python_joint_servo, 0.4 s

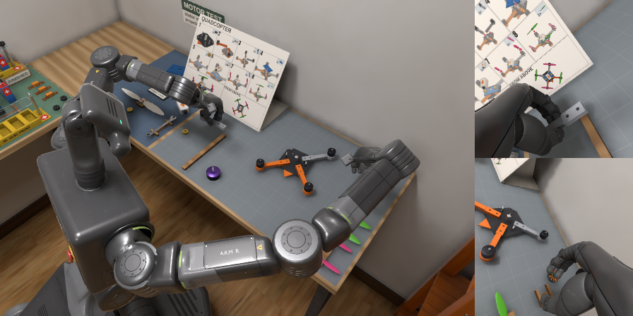R joints 114 35 -95 43 122 -74 -46, 676 -285 141, 0 0 -100, 61 79 0, 32, tips 15 23 124, 24 70 125, 7 70 125, -10 40 66, -21 39 60. L joints 110 53 -92 122 62 -88 84, 497 212 67, 0 1 -100, -97 -26 0, 8, tips 15 -36 124, 23 -59 125, 7 -59 125, -10 -43 56, -22 -41 51. Torso joints 188. Base. Camera 44 -594 935, 37 54 -76, 82 -57 0
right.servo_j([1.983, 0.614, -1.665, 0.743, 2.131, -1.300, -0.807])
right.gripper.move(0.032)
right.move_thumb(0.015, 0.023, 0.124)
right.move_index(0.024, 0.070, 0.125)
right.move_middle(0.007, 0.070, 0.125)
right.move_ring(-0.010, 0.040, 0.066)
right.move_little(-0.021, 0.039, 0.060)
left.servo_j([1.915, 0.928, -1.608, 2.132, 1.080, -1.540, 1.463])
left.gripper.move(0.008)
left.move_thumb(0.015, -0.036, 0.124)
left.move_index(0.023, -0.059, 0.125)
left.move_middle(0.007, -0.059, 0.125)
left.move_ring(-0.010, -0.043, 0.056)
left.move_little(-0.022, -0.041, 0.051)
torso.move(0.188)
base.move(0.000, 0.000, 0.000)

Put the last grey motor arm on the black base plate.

right.servo_j([1.982, 0.614, -1.664, 0.741, 2.132, -1.301, -0.808])
right.move_ring(-0.010, 0.041, 0.065)
left.servo_j([1.959, 0.874, -1.562, 2.061, 1.151, -1.557, 1.387])
left.gripper.move(0.000)
left.move_thumb(0.016, -0.051, 0.119)
left.move_index(0.023, -0.052, 0.123)
left.move_middle(0.006, -0.051, 0.121)
left.move_ring(-0.010, -0.044, 0.056)
left.move_little(-0.021, -0.041, 0.051)
